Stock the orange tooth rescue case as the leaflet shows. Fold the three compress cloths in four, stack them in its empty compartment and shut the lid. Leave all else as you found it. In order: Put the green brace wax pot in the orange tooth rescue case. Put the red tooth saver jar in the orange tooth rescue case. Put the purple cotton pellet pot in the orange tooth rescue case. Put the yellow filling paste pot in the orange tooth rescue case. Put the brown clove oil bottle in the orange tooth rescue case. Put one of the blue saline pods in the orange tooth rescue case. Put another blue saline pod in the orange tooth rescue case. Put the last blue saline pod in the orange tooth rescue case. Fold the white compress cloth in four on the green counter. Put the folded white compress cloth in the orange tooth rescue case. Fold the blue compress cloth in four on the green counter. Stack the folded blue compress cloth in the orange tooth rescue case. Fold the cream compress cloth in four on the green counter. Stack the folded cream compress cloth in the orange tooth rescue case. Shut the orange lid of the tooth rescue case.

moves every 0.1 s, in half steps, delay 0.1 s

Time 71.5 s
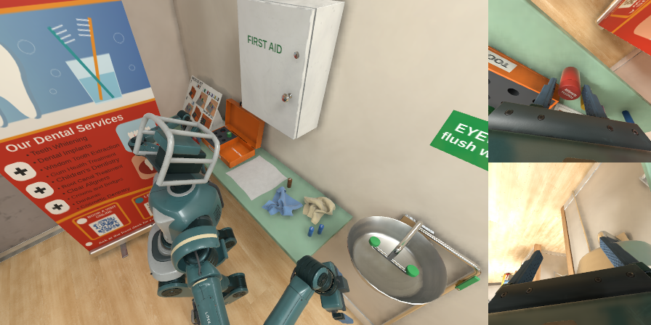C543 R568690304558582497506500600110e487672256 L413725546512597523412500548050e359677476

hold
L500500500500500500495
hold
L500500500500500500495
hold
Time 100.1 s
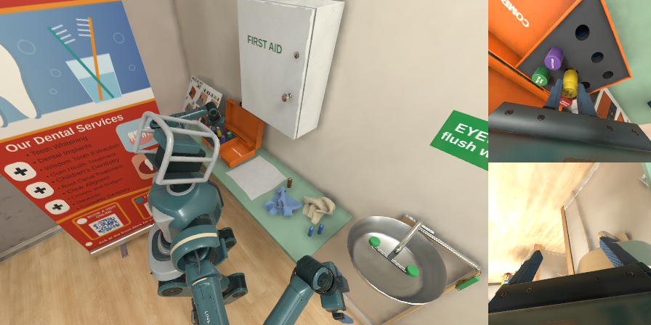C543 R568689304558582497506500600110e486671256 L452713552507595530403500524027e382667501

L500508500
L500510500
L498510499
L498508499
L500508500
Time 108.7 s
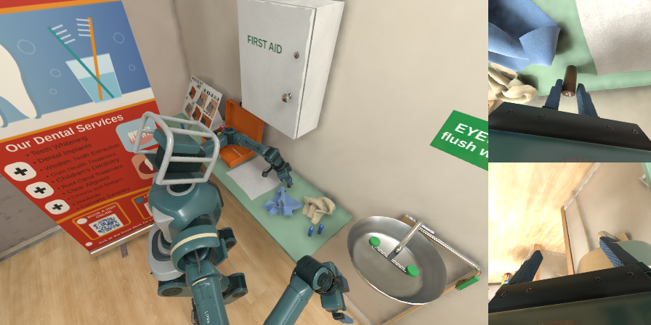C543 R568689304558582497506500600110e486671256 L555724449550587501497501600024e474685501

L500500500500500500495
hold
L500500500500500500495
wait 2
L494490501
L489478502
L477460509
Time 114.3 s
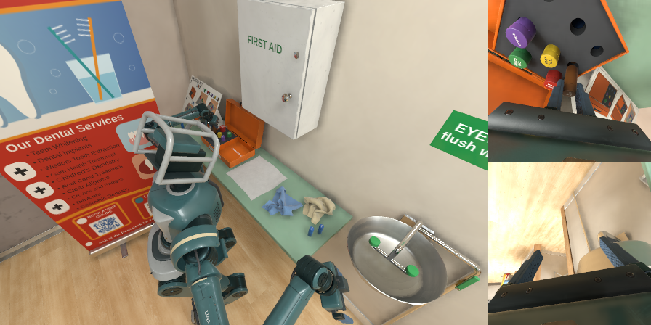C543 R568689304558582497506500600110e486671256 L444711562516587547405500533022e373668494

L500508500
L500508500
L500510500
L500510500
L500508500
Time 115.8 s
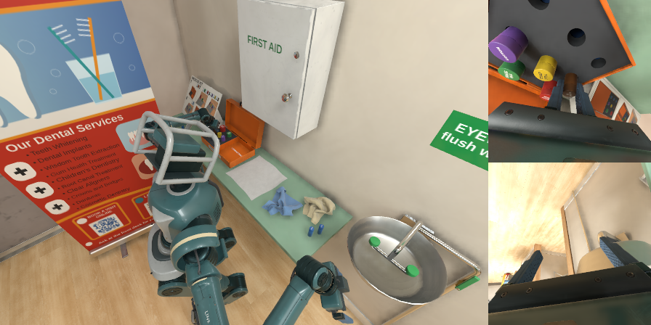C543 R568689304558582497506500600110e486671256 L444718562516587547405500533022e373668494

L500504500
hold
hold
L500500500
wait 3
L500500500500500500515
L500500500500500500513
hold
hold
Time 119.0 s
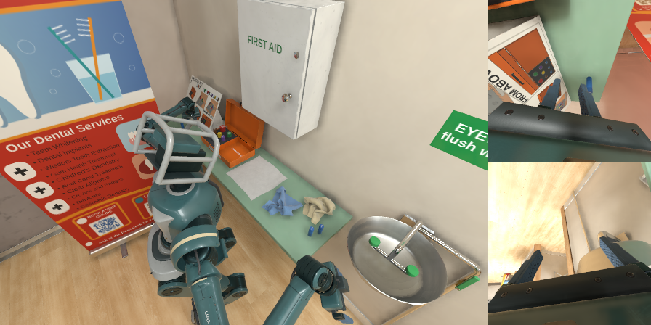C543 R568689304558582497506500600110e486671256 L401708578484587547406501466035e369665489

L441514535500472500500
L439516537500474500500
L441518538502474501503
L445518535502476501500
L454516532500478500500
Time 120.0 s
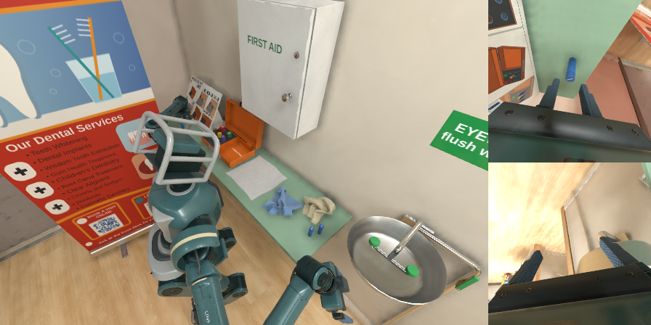C543 R568689304558582497506500600110e486671256 L380714590469587539422500438038e376666497

hold
L501506503
L499512504500500500496
L497520505
L497528505500500500495
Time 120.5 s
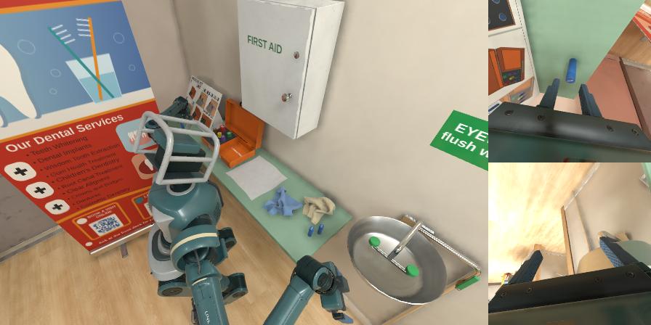C543 R568689304558582497506500600110e486671256 L380716591469587539422500438034e377667497

L497532505
L498530506e504518505
L497524505e504516505
L498516503e502508501
Le500502500
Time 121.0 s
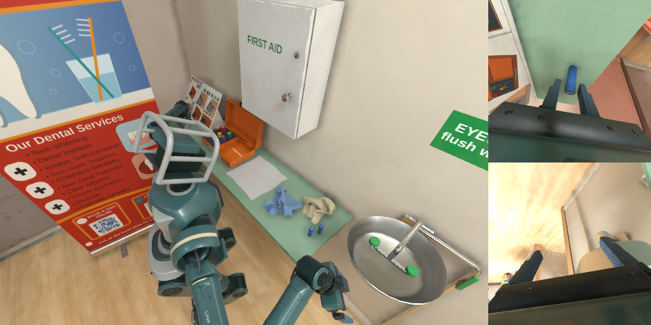C543 R568689304558582497506500600110e486671256 L379723592469587539422500438033e378670498

hold
hold
hold
L500500500500500500495
hold
L500500500500500500495
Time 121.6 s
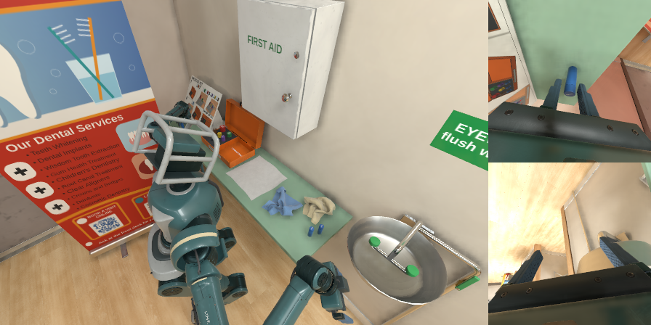C543 R568690304558582497506500600110e486670256 L379723592469587539422500438028e378670498

hold
L500500500500500500495
hold
L500500500500500500495
hold
hold
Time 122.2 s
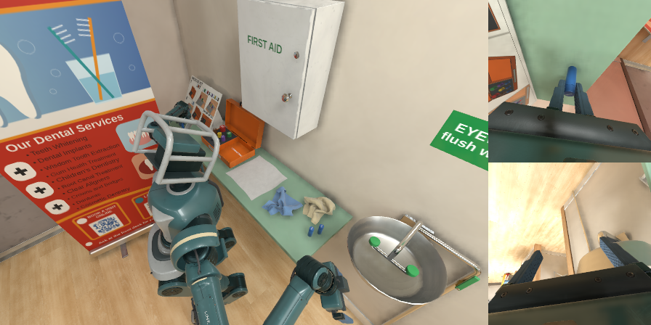C543 R568689304558582497506500600110e486670256 L379724592469587539421500438019e378670498

hold
hold
L500500500500500500505
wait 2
L502492497
L504480493
L509460489
L513446484
L522450478500506500500
L528460473500514500500
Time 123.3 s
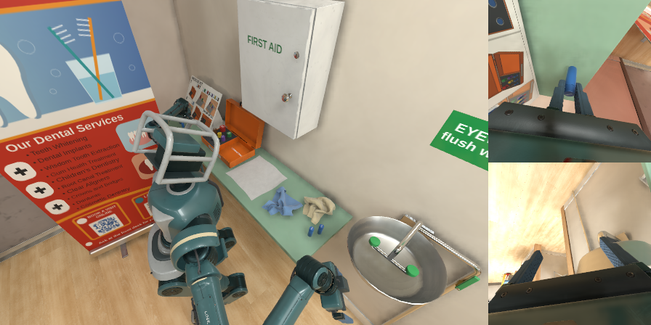C543 R568689304558582497506500600110e486670256 L382714590469587540421500438019e375667496

L533470469500522500500
L539476466500526500500
L548482465500528500500
L552484462498530499500
L553486461498530499500
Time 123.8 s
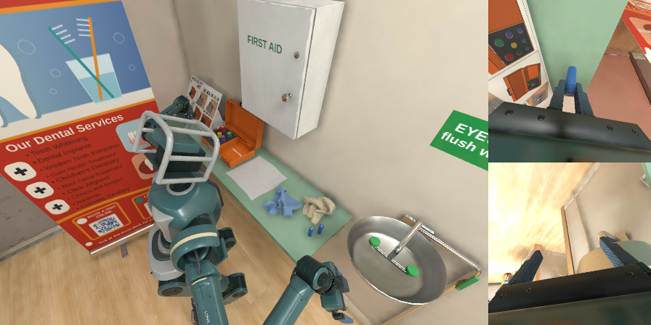C543 R568689304558582497506500600110e486670256 L391708582477586545411500454019e370666490

L554488459498530499500
L554490459500528500500
L553492461500528500500
L552494462500530500500
L551498464500530500500
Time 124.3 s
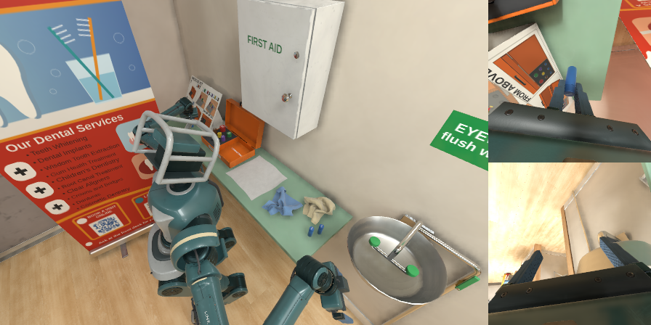C543 R568689304558582497506500600110e486670256 L407705570491586549402500483019e365665484

L552500465498530499500
L553500463498528499500
L556500463500528500500
L556500463500530500500
L554502466500530500500e498510499
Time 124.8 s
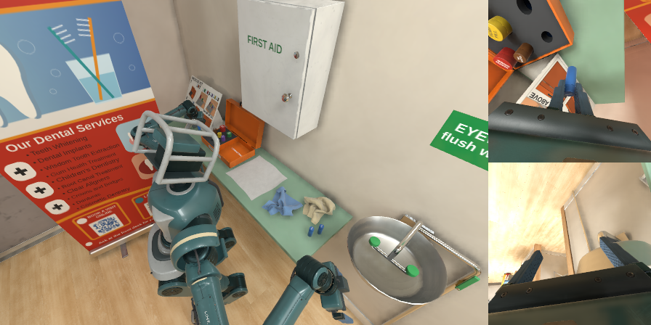C543 R568689304558582497506500600110e486670256 L419704562503587550400500507019e364666483

L550502468498528499500e501514503
L545502472498530499500
L533504479500528500500
L521512487500522500500
L511516495500516500500
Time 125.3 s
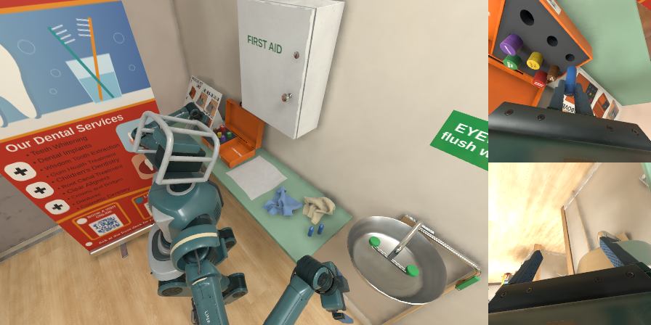C543 R568689304558582497506500600110e486671256 L432705554518587547406500535019e364668483

L504522498
L501522498
L500514500500502500500
L500504500
hold
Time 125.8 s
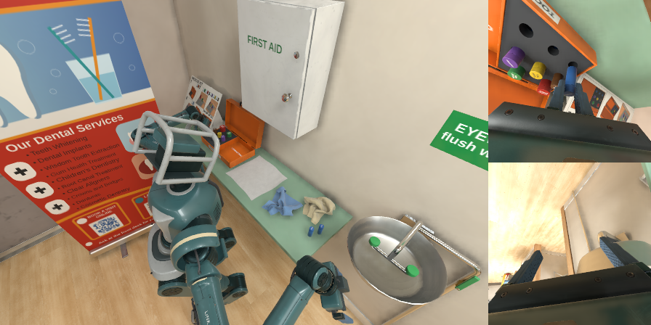C543 R568689304558582497506500600110e486671256 L433710553520587546409500541019e363669482

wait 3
L499500502
L499502502
hold
L500504500
L500506500
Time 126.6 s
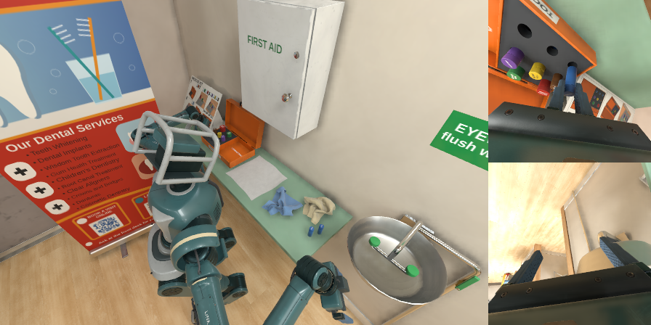C543 R568689304558582497506500600110e486671256 L433710553520587546409500541019e363669482

L500510500
L500510500
L500508500
L500508500
L500510500
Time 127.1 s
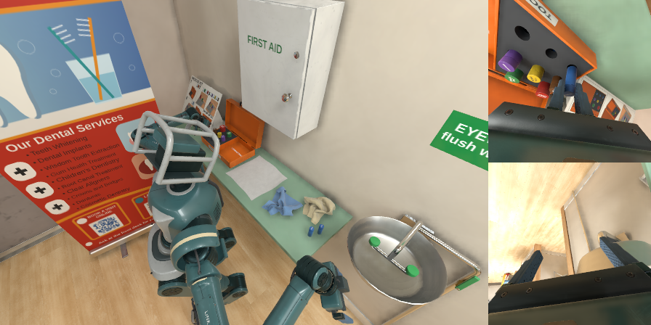C543 R568689304558582497506500600110e486671256 L433712553520587546409500541019e363669482

L500510500
L500508500
L500508500
L500508500
L500508500
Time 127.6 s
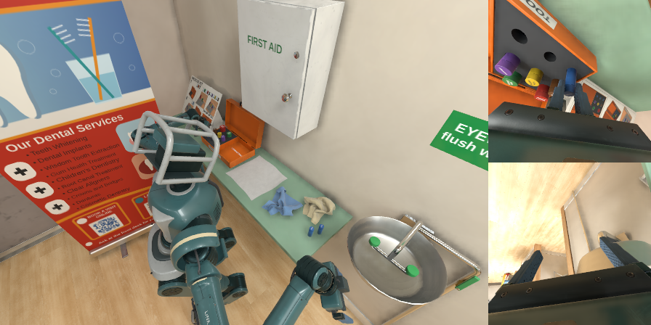C543 R568689304558582497506500600110e486671256 L433715553520587545409500541019e363669482

L500510500
L500510500
L500508500
L500508500
L500510500
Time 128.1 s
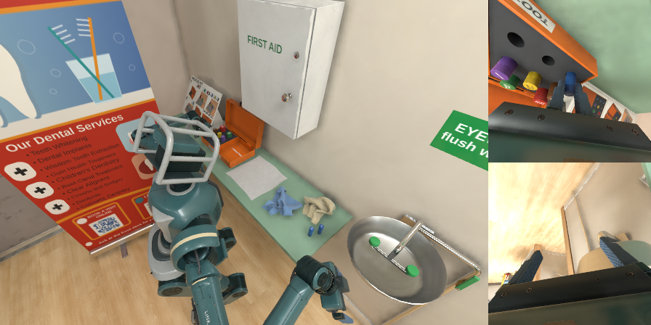C543 R568689304558582497506500600110e486671256 L433717553520587546409500541019e363670482

L500508500
L500504500
Le498506499
hold
hold
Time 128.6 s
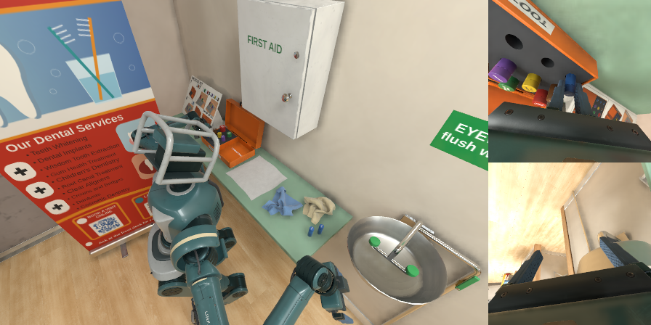C543 R568690304558582497506500600110e486671256 L433718553520586546409500541019e363670482

L500500500
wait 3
L500500500500500500514
L500500500500500500512
hold
hold
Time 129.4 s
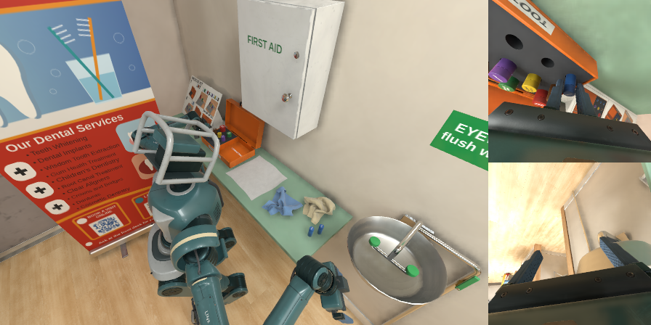C543 R568689304558582497506500600110e486671256 L433718553520587546409500541031e363670482

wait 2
L500492500
L500480500
L500460500
L501448498
L510458492500506500500
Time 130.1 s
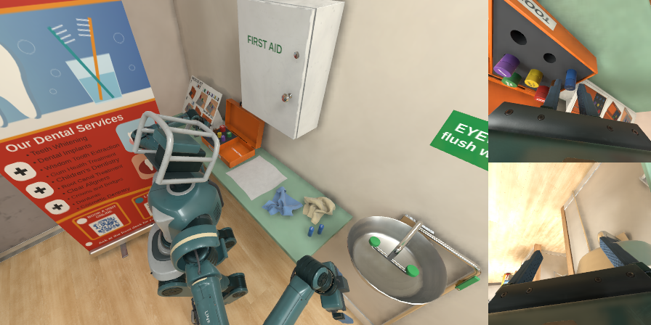C543 R568689304558582497506500600110e486671256 L433712553520587546409500541031e363669482

L524478482500512500500
L546490468500516500500
L564492454500516500500e512500518
Re500500500 L581494441500518500500e522504529
L588496434500518500500
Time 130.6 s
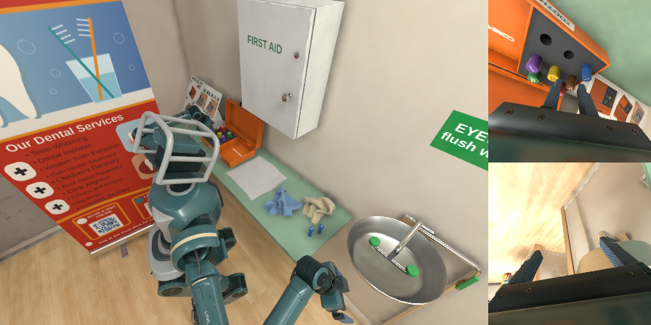C543 R568690304558582497506500600110e486671256 L444707545525587543414500551031e366669486

L591496433500518500500
L585500434500516500500
L577500436500518500500
L570500439500522500500e539504538
L566500441498522499500e542512538
